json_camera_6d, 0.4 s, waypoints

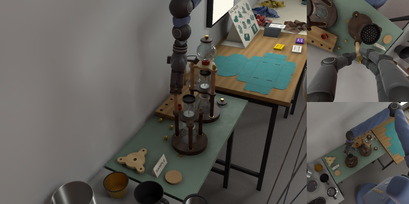R 102 -58 1308, -4 86 51, -11 51 -85, 5, tips 0 -14 176, 15 11 178, -15 15 178. Base. Camera 946, -7 -82 -56
{"arm": {"position": [0.102, -0.058, 1.308], "rotation": [0.993, 0.094, -0.070, -0.108, 0.508, -0.855], "gripper": 0.005, "thumb": [0.000, -0.014, 0.176], "index": [0.015, 0.011, 0.178], "middle": [-0.015, 0.015, 0.178]}, "base": [0.000, 0.000, 0.000]}

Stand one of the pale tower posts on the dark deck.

{"arm": {"position": [0.102, -0.058, 1.308], "rotation": [0.993, 0.094, -0.070, -0.108, 0.508, -0.855], "gripper": 0.008, "thumb": [0.000, -0.016, 0.176], "index": [0.015, 0.013, 0.178], "middle": [-0.015, 0.018, 0.178]}, "base": [0.000, 0.000, 0.000]}
